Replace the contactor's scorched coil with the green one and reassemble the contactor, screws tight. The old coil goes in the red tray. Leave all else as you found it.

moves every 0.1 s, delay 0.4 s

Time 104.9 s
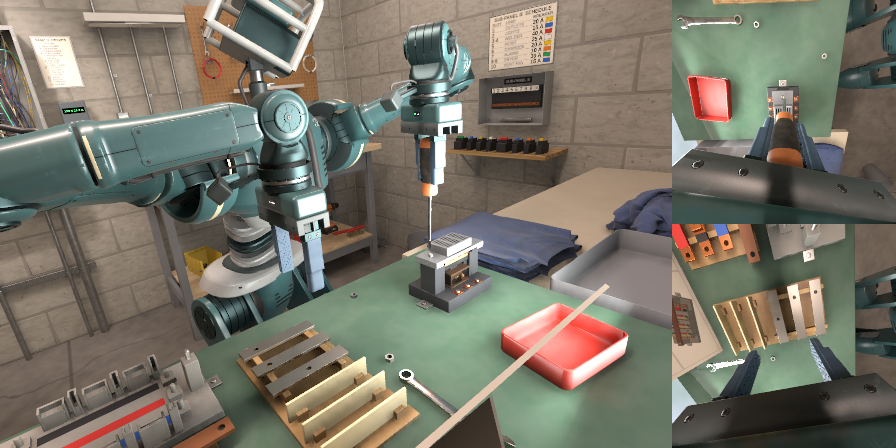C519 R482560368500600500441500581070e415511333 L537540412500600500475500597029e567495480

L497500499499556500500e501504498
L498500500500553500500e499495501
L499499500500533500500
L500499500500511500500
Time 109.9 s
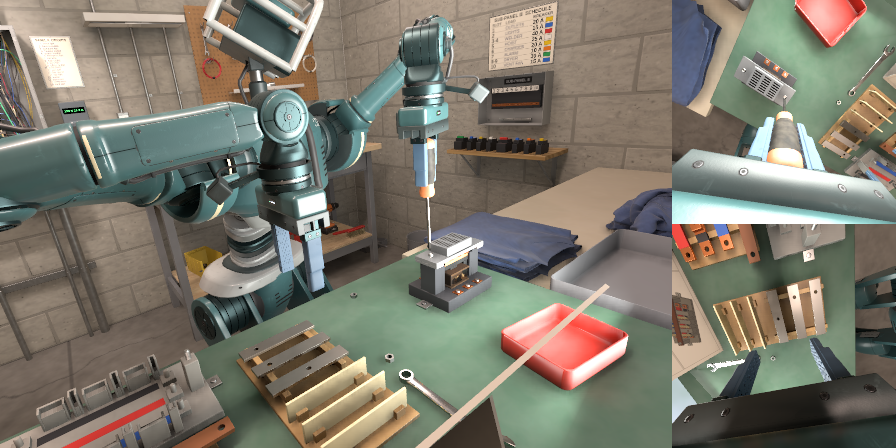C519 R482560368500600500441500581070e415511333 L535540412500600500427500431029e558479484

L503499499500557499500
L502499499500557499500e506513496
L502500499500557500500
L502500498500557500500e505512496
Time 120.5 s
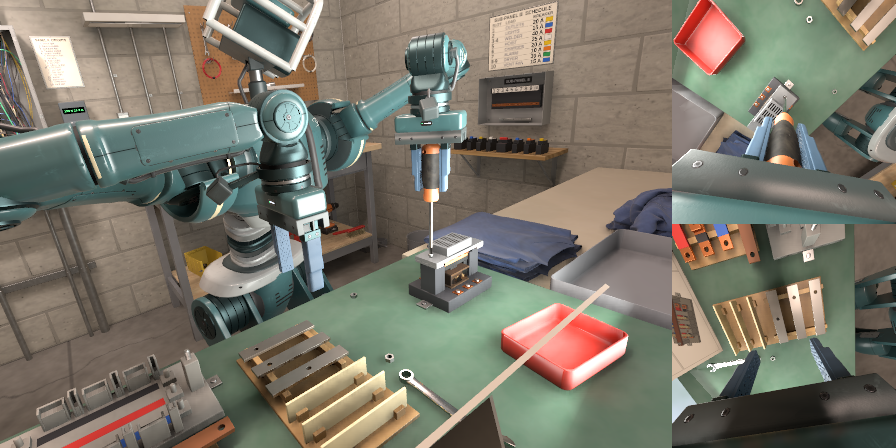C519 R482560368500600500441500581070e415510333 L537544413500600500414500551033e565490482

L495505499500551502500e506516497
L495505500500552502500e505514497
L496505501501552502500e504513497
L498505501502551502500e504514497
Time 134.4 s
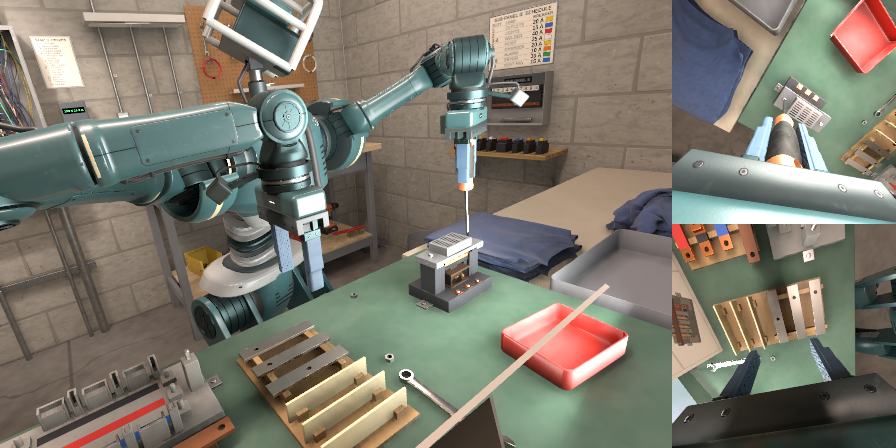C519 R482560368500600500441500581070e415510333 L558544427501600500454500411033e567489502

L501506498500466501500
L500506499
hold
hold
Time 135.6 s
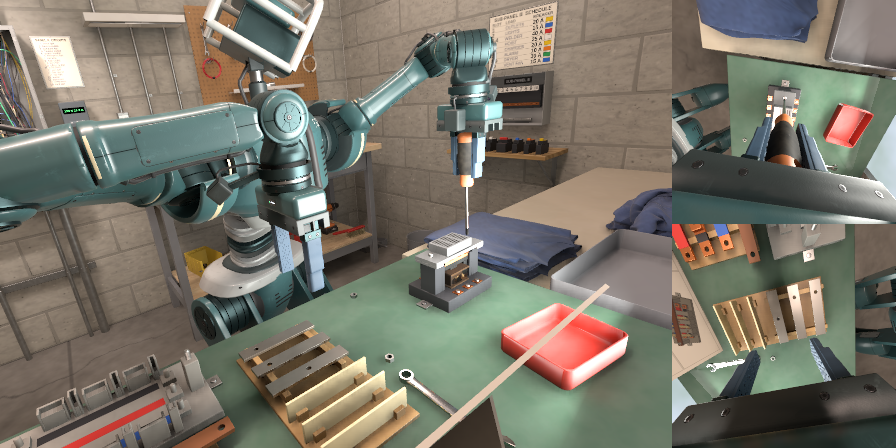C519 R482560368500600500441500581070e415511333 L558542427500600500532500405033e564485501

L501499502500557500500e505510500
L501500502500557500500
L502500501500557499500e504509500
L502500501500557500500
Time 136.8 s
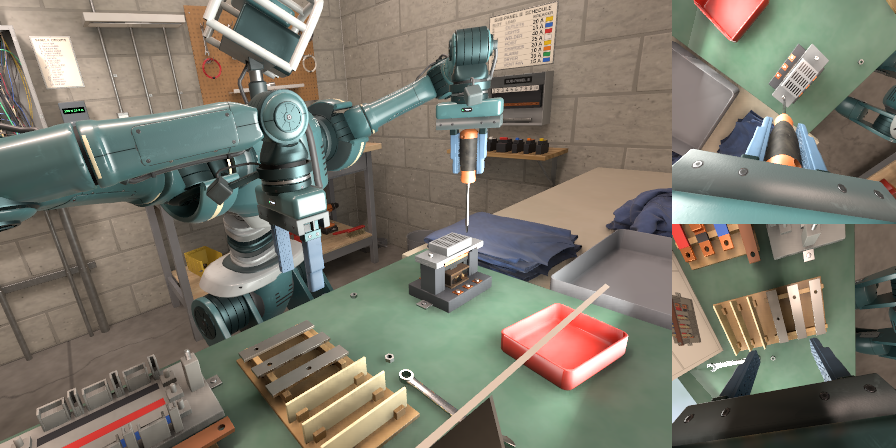C519 R482560368500600500441500581070e415511333 L559541428500600500424500565033e571499501

L500499498500557500500
L499499498500557500500
L499500499500557500500e502507497
L499500499499553500500
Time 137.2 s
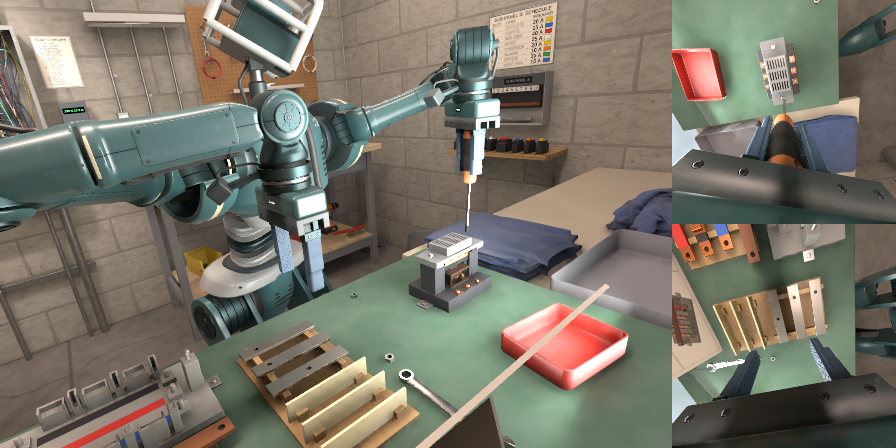C519 R482560368500600500441500581070e415511333 L559541428500600500490500600033e572502500

L499499499500533500500
L499500500500512500500
hold
L500500500
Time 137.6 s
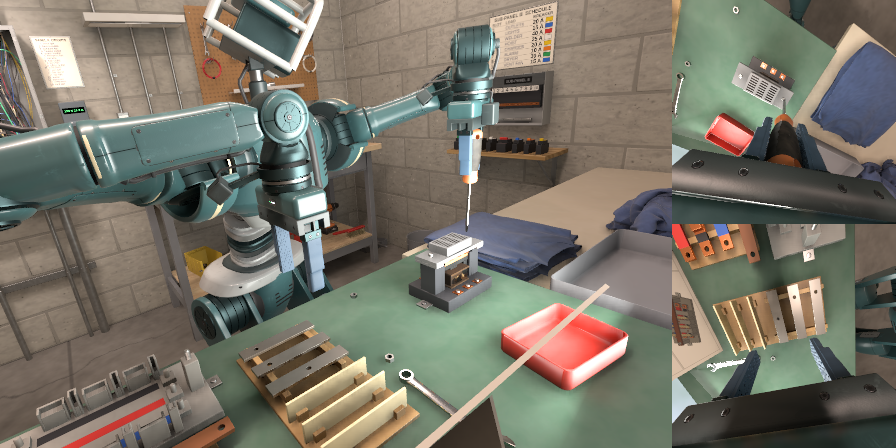C519 R482560368500600500441500581070e415510333 L559541427500600499576500565033e573506498

L500501499
L501506498
L502511497501499500500
L501512498
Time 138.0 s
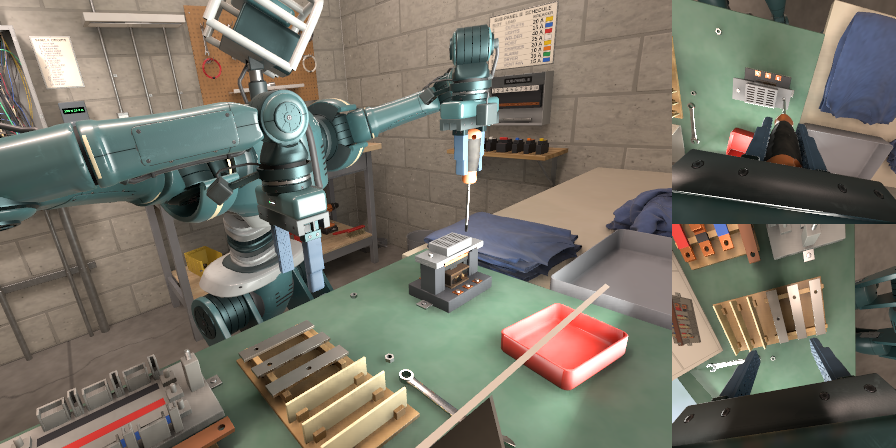C519 R482560368500600500441500581070e415510333 L559541427500600499582500557033e573506498

L500509499500496500500
L501505501500476500500e499496503
L502506501500454500500e499495505
L502505502500444500500e499496505
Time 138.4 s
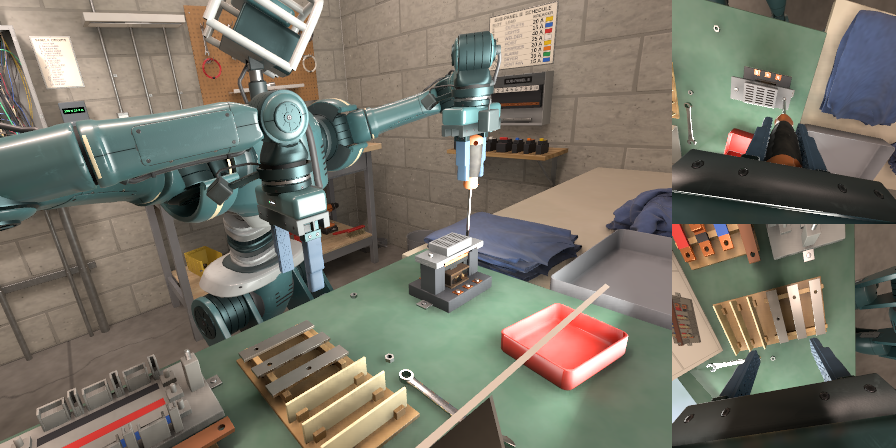C519 R482560368500600500441500581070e415510333 L559544426500600500582500557033e573507498

L501505502500442500500e499495505
L501505502500443500500e499495505
L500505502500443500500e499495505
L500505502500442500500e498493504
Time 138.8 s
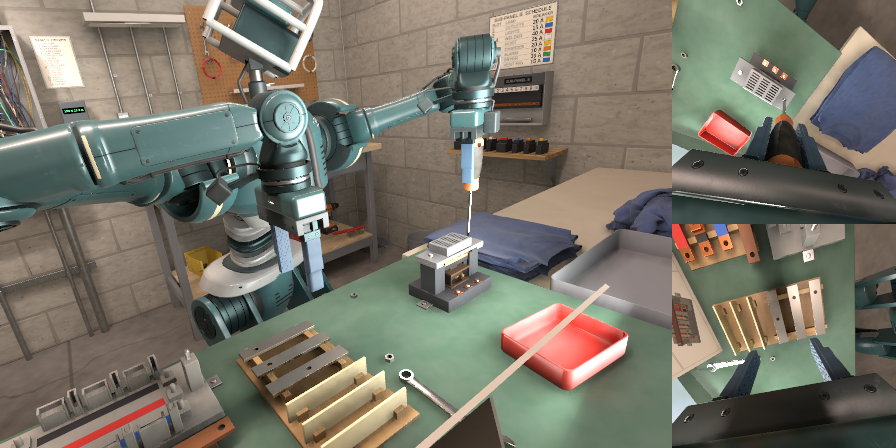C519 R482560368500600500441500581070e415511333 L560544426500600500537500593033e573506499

L499505502500442500500e498493504
L499505501500442500500e498494504
L499505501500443501500e498494503
L499505501500442501500e498493503
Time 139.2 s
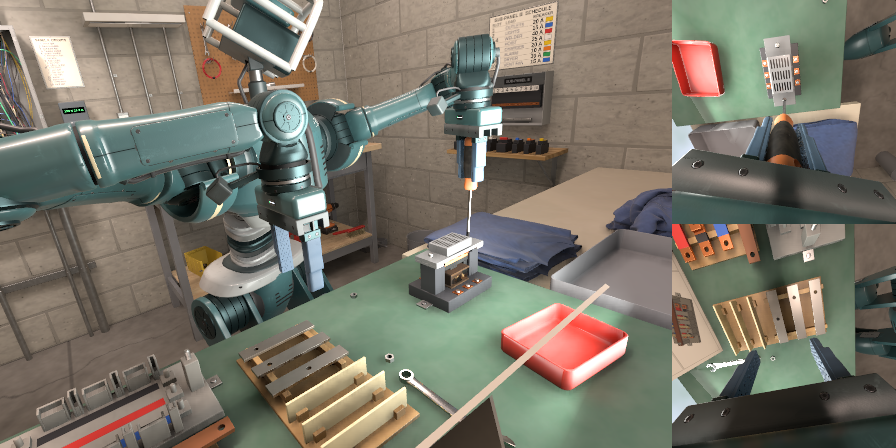C519 R482560368500600500441500581070e415511333 L560544427500600500453500588033e572502500

L498505500500443500500e497492502
L498505500500442500500e497492501
L498505499500442500500e497492501
L498505499500443501500e497492500
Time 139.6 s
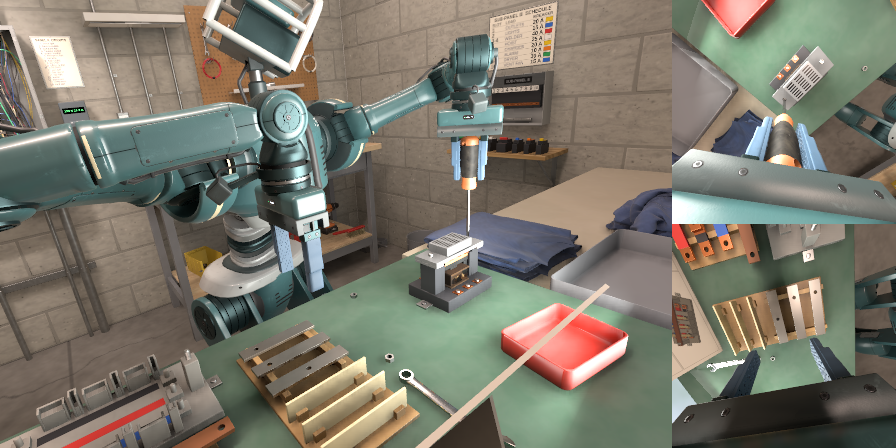C519 R482560368500600500441500581070e415510333 L559544428500600500402500521033e571498502

L499505498500442501500e496492500
L499505498500443500500e496491500
L499505498500442500500e496491499
L499505498499442500500e495490500
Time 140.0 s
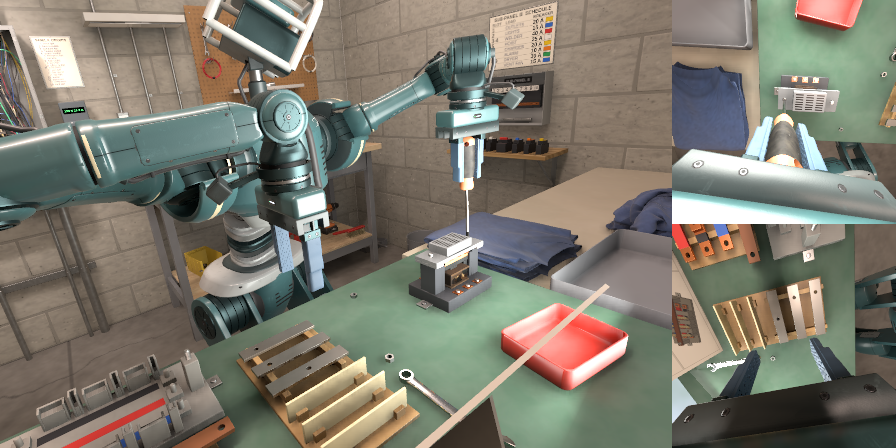C519 R482560368500600500441500581070e415510333 L558544428501600500421501438033e569494502

L500505498499443500500e495490499
L501504497500443501500e495490499
L501504497500446501500e495491498
L500504498499466500500e497495500
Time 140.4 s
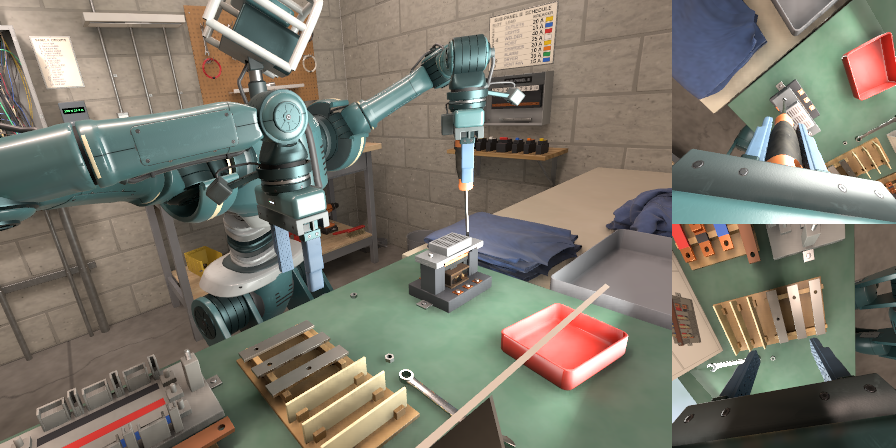C519 R482560368500600500441500581070e415511333 L558544427501600500497500400033e567489501

L500504499499488500500e499499501
hold
hold
L500498500
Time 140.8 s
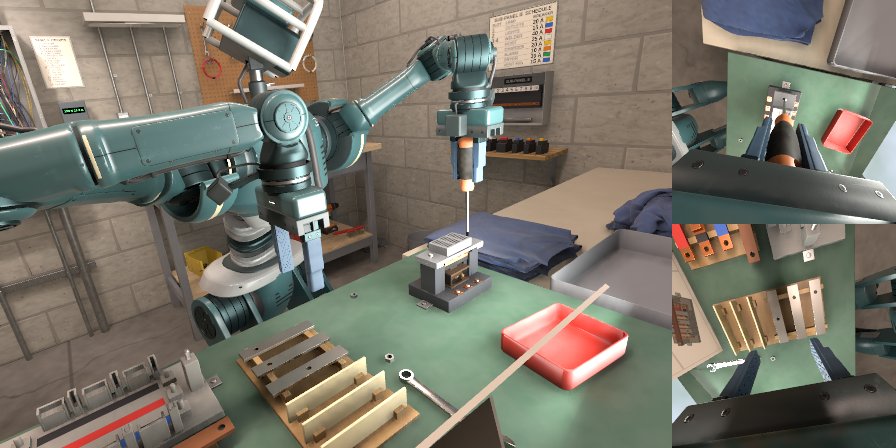C519 R482560368500600500441500581070e415511333 L558544426501600501563500422033e565485500

L500492500499504501500
L499491501499524501500
L499496502500545500500
L500499502500554500500e505509501
L500499503500556500500
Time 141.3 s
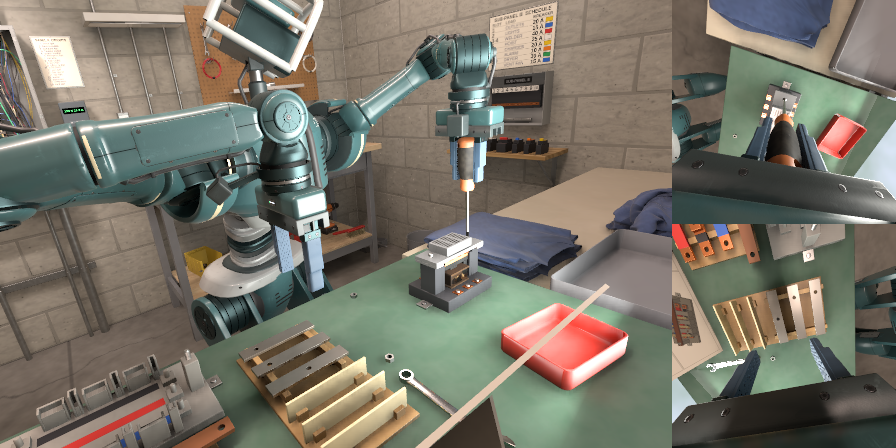C519 R482560368500600500441500581070e415511333 L558544426500600501564500423033e564485501

L499499503500557500500
L500499503500557500500e505510501
L501499502500557500500
L501499501500557500500
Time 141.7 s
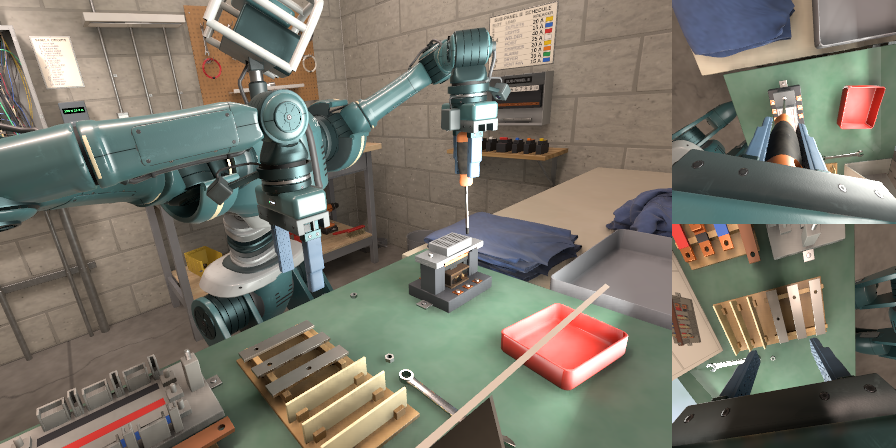C519 R482560368500600500441500581070e415511333 L558542427500600500512500401033e566488501

L502500502500557500500e504509500
L502499502500557500500
L502499501500557500500
L502499500500557500500e503508498
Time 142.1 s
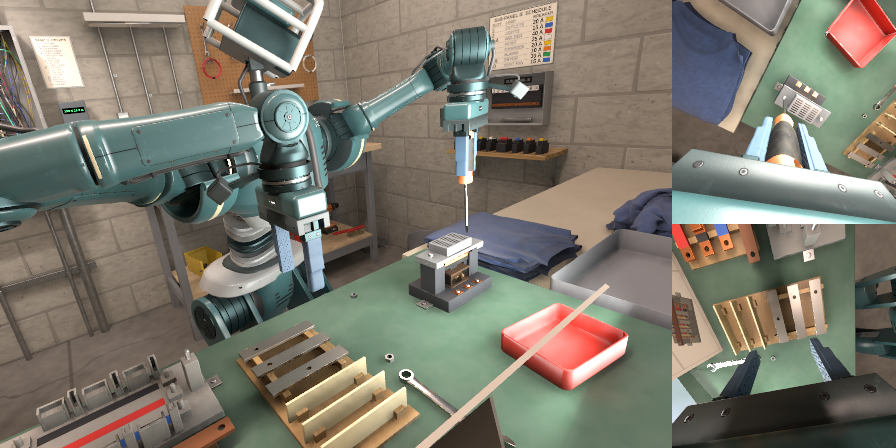C519 R482560368500600500441500581070e415511333 L558541428500600500424500434033e569494502

L502499499500556500500
L501499499500557500500
L501499499500557500500e503509497
L501499499499557500500
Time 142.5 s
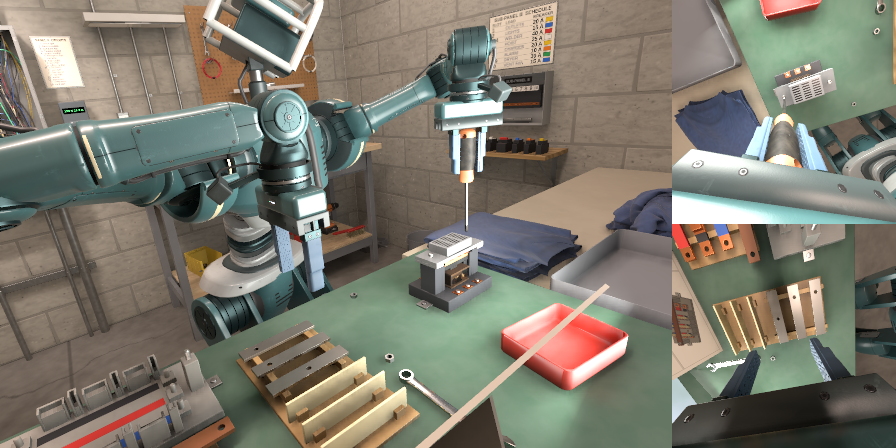C519 R482560368500600500441500581070e415511333 L559541428500600500401500516033e571498502

L500499498499557500500e502507497
L500499498500556500500
L500499498500557500500e501505495
L499499498500557500500e500500498
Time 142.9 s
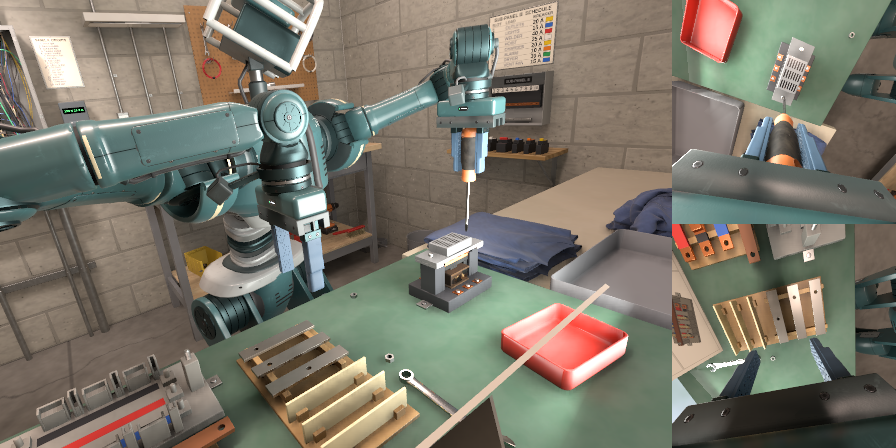C519 R482560368500600500441500581070e415511333 L559540428500600500449500586033e572502500

L498498499500557500500e499496499
L498499499500553500500
L499500499500533500500
L500500500500512500500
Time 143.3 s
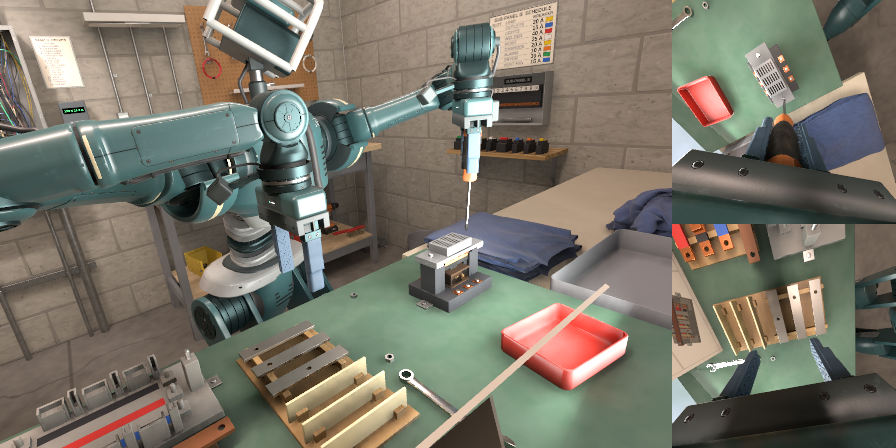C519 R482560368500600500441500581070e415511333 L559540427500600500533500594033e573504499

hold
hold
L501508498
L503515497e501504501
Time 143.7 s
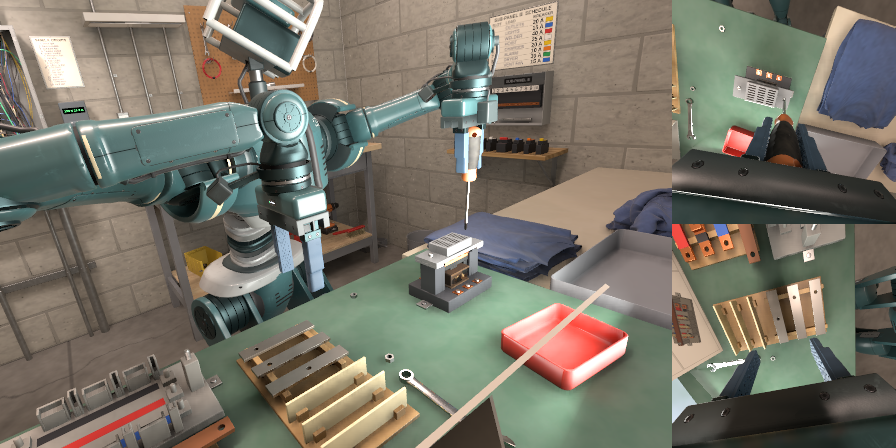C519 R482560368500600500441500581070e415511333 L559540427500600500582500558033e573505498

L502515498
L501509499499496500500
L501506501500476500500
L502506501500454500500e499496504
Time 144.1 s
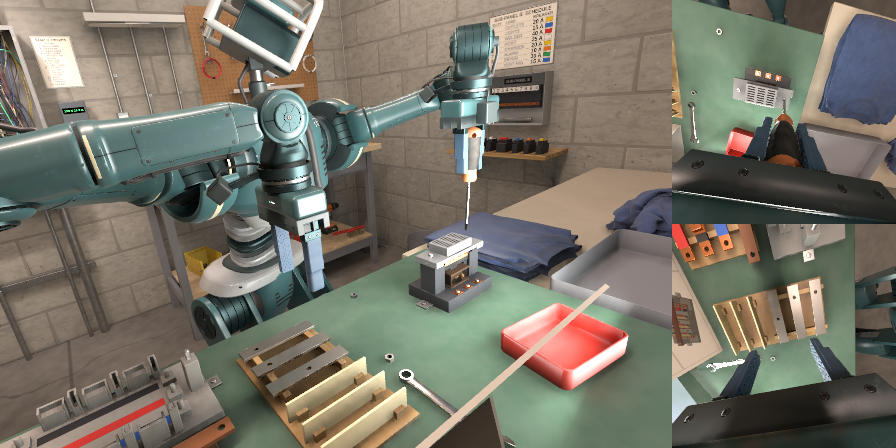C519 R482560368500600500441500581070e415511333 L559542426500600500582500557033e573506498

L502506501500444500500e499495505
L502505502500443500500e499495505
L501505502500442500500e499495506
L501505502500442500500e498494504
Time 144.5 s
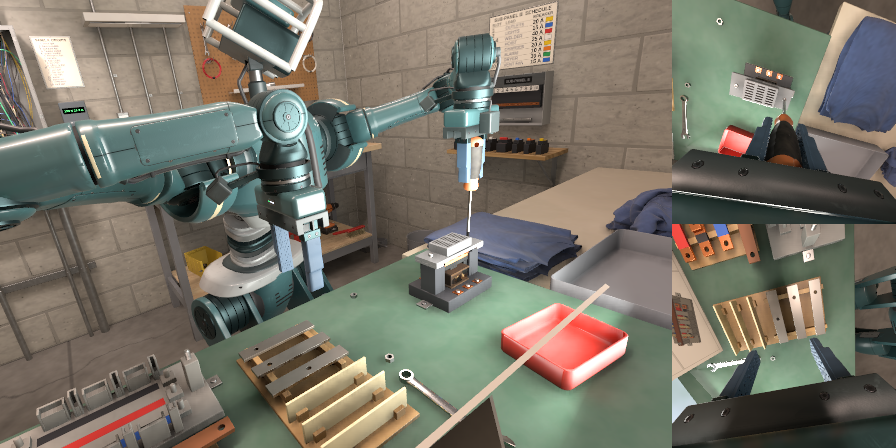C519 R482560368501600500441500581070e415511333 L560544426500600500565500576033e573505499

L500505502501442500500e498493504
L500505502501442500500e498493503
L500505502501442499500e498493503
L499505502501443499500e498494503
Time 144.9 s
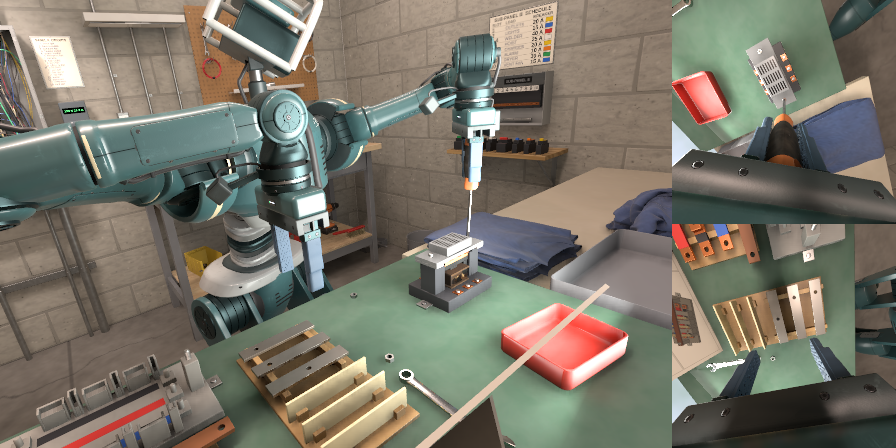C519 R482560368500600500441500581070e415511333 L560544427500600499484501599033e572502501

L499505501501442500500e497492502
L499505501501442500500e497491502
L499505501501443500500e497492501
L498505500501442500500e496491500
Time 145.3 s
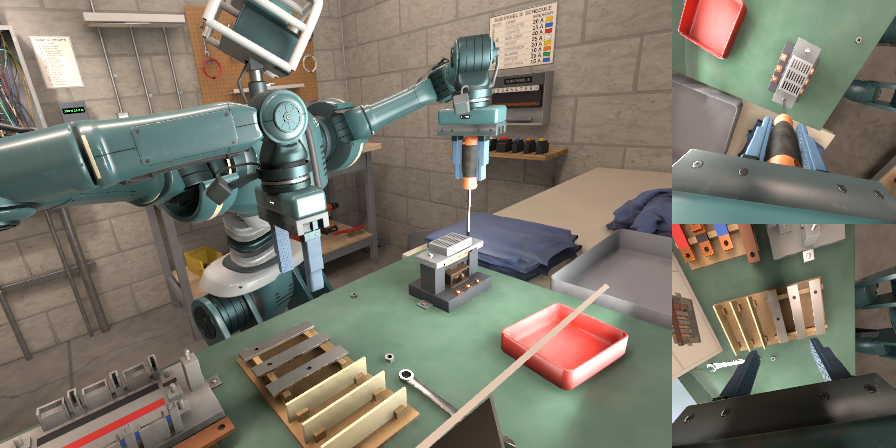C519 R482560368500600500441500581070e415511333 L559544428500600500420500560033e571499502

L498505500501442500500e496491499
L498505499501442500500e496490499
L499505499501442500500e495490498
L499505498501442501500e495490498
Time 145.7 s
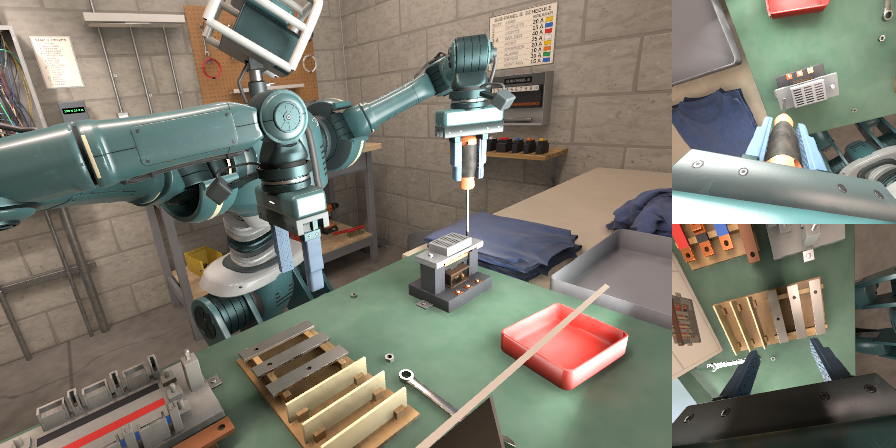C519 R482560368500600500441500581070e415511333 L559544428500600500405500467033e569494502

L500505498501443501500e495490498
L500505498500443501500e494489498
L500505498500442500500e494489499
L500505498500446500500e494490498
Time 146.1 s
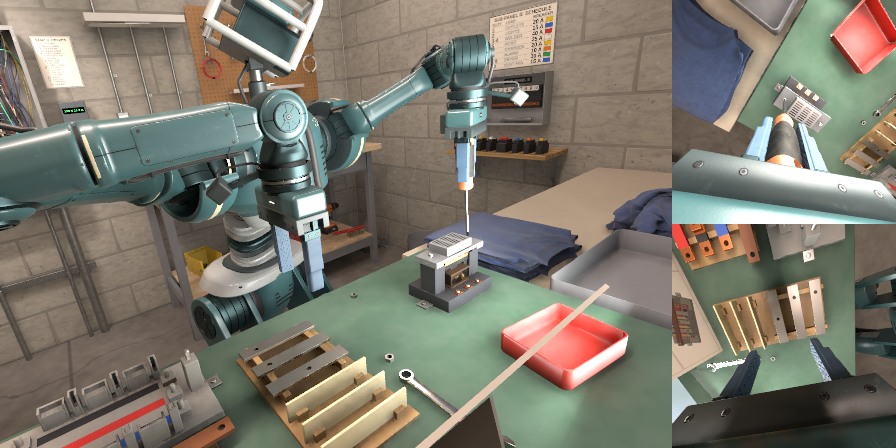C519 R482560368500600500441500581070e415511333 L558544427500600500465500406033e567489502

L500504499500467501500
L500505500500488501500
L500505500
hold
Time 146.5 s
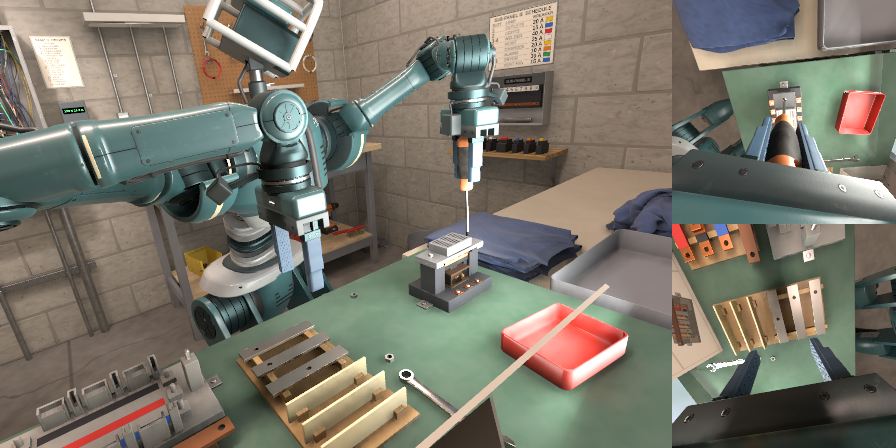C519 R482560368500600500441500581070e415511333 L558544427500600500539500408033e565485501

L500503500
L500498500
L500492500500504501500
L499491501500524500500
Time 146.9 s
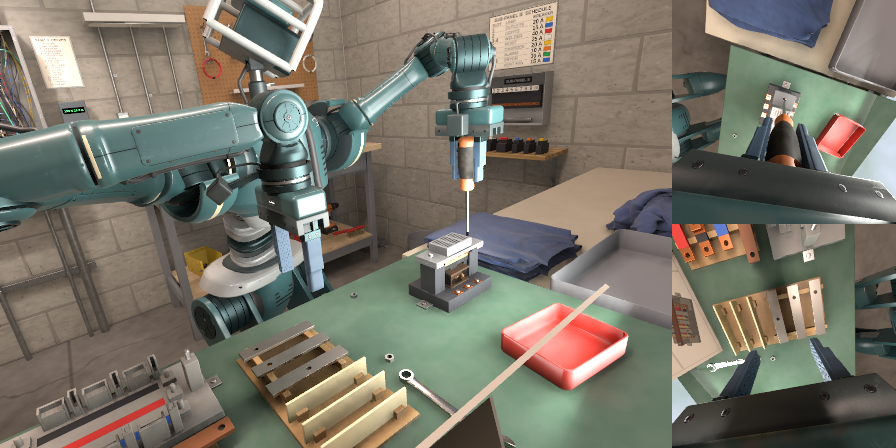C519 R482560368500600500441500581070e415511333 L558544426500600500565500424033e563483501

L499496502500545500500e505508502
L499499503500555500500e506510502
L500499503500557500500
L500499503500557500500
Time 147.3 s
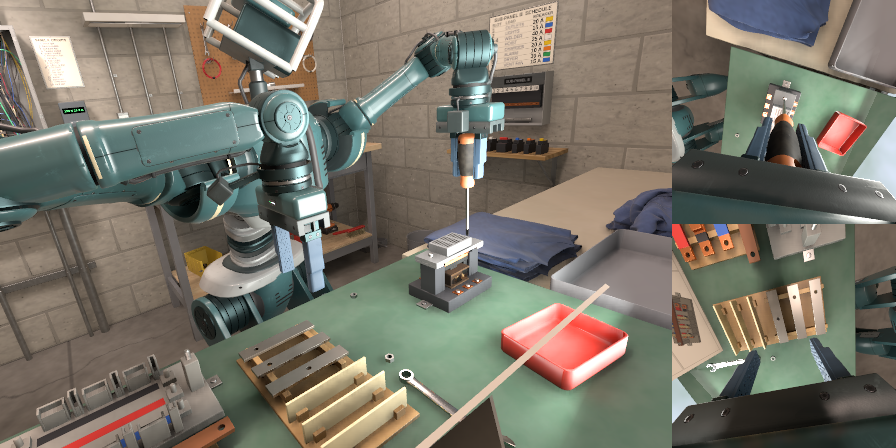C519 R482560368500600500441500581070e415511333 L558542426500600500558500419033e563483501

L500499503500556500500e505510501
L501499502500557500500
L502499502500557500500
L503499501500556500500e504509500
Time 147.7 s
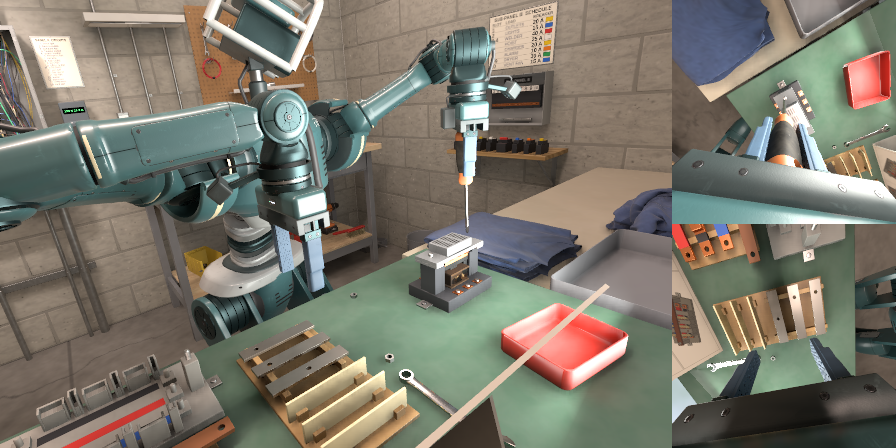C519 R482560368500600500441500581070e415511333 L558541428500600500469500405033e567489502

L502499501500556500500
L501499501500557500500
L502499500500557500500e503507499
L502499499500557500500
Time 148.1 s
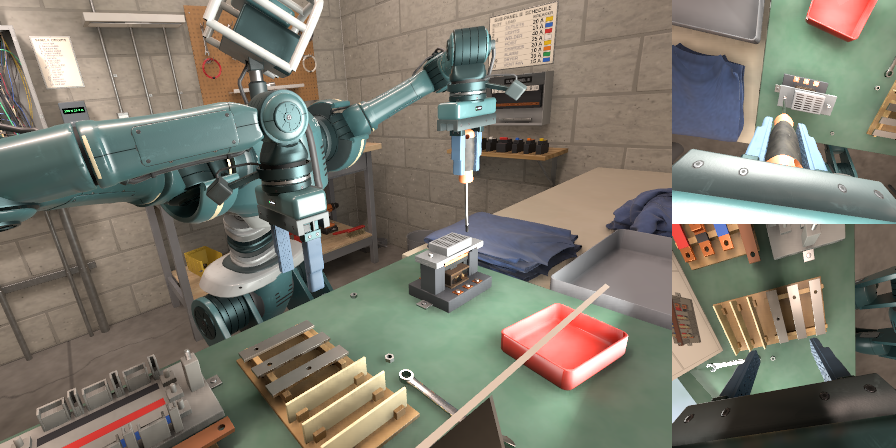C519 R482560368500600500441500581070e415511333 L558541428500600500412500453033e569493503

L501499499500557500500
L501500499500557500500e503508497
L501499498500557500500
L501499498499557500500
